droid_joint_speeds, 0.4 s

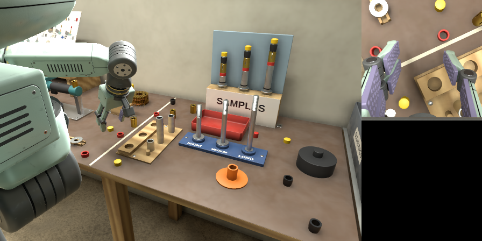R joints -82 105 80 134 99 101 63, 606 182 866, 21 45 -87, 91 -41 0, 58. Torso joints 572. Base. Camera 66 -329 1236, 79 39 -47, 44 -90 -1

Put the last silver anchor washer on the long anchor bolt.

[-0.31, 0.08, 0.28, -0.22, 0.04, -0.13, -0.19, 0.52, -0.002, 0.000, 0.000, 0.000]
